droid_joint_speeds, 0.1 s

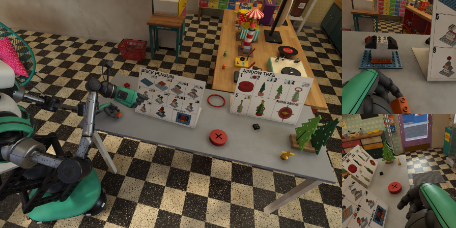R joints 78 58 -34 110 -143 98 -71, 609 -348 335, 68 24 -70, 34 -94 0, 29, tips 15 16 124, 15 77 125, 7 43 74, -10 40 66, -21 39 60. L joints 43 6 -59 101 -17 -84 117, 546 -97 22, 47 -51 -72, -74 -67 0, 14, tips 15 -25 124, 16 -65 126, 7 -43 67, -10 -40 60, -20 -37 55. Torso joints 190. Base. Camera 320 -923 929, 42 51 -75, 78 -63 1

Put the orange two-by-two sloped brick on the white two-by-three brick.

[0.01, -0.01, -0.01, -0.01, -0.01, 0.00, 0.00, 0.70, 0.000, 0.000, 0.000, 0.000, 0.000, 0.000, 0.000, 0.000, 0.000, 0.000, 0.000, 0.000, 0.000, 0.000, 0.000, 0.02, 0.19, 0.28, 0.31, 0.13, -0.21, -0.17, 1.00, 0.000, 0.000, 0.000, 0.000, 0.000, 0.000, 0.000, 0.000, 0.000, 0.000, 0.000, 0.000, 0.000, 0.000, 0.000, -0.001, 0.000, 0.000, 0.00]
